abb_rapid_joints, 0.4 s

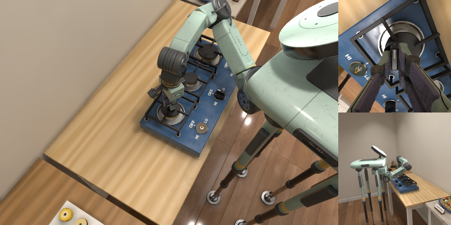R joints 16 116 -60 121 -53 99 36, 416 273 170, 1 1 -100, 98 -19 1, 11. Torso joints 605. Base. Camera 38 607 983, 38 -33 -87, -66 -75 0
MoveAbsJ [16.1,115.9,-60.0,121.0,-52.7,99.1,36.3], vmax, fine, tool0;
g_MoveTo 10.9;
Set_torso [605.2];
Set_base [0.0,0.0,0.0];

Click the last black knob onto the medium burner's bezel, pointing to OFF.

MoveAbsJ [15.3,115.2,-51.6,132.1,-45.8,97.7,88.6], vmax, fine, tool0;
g_MoveTo 0.1;
